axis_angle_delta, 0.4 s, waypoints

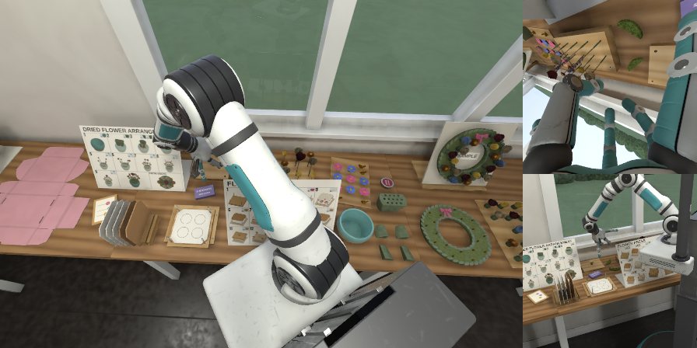R 585 -19 235, -2 -63 -77, 99 -13 8, 42, tips 0 -29 147, 113 -36 129, 17 23 147, -17 23 146, -113 -36 129. Base. Camera 5 151 942, 49 -30 -82, -52 -86 0

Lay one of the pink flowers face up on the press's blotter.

position: -0.8 -9.8 2.1; rotation: 0.16 -0.40 -0.90 28.2; gripper: 4.2; thumb: 0.0 0.1 0.0; index: 0.0 0.0 0.0; middle: 0.0 0.0 0.0; ring: 0.0 0.0 0.0; little: 0.0 0.0 0.0
base: 0.0 0.0 0.0
